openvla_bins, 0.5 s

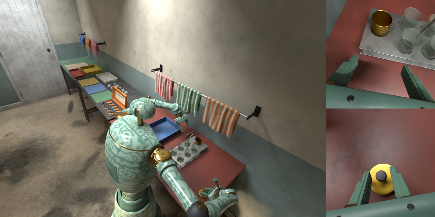R 272 549 1087, -46 28 84, 78 -33 54, 35. L 204 185 1492, 42 91 -6, -78 33 -54, 80. Base. Camera 1084, 2 -84 -55

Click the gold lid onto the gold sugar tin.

128 128 128 128 128 128 40 128 128 128 128 128 128 186 128 128 128
